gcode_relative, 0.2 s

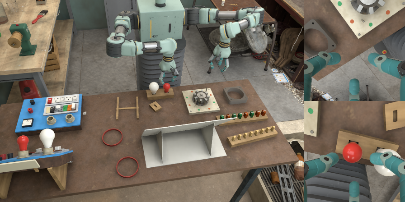R 385 -13 938, -2 0 -100, -27 -96 1, 56, tips 0 -36 147, 31 18 146, -31 18 146. L 392 294 1005, -1 1 -100, -10 -100 -1, 50, tips 0 33 147, 29 -16 147, -28 -16 146. Base. Camera 1438 -265 1903, -67 11 -73, 15 99 1

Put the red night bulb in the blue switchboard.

T1 G91 G1 X-0.2 Y0.6 Z-6.0 A0.0 B0.0 C0.0 S56.8
T2 G91 G1 X0.0 Y0.0 Z0.0 A0.0 B0.0 C0.0 S49.4
